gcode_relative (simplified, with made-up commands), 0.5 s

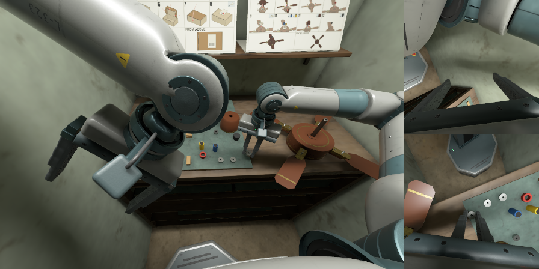R 449 -275 63, 0 0 -100, 63 78 1, 24. L 277 147 290, 2 71 -70, 30 67 68, 128. Base. Camera 134 -17 554, 67 -13 -73, -19 -98 0

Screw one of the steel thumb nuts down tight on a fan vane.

T1 G91 G1 X46.5 Y-113.6 Z52.0 A-0.2 B0.3 C-3.6 S0.0
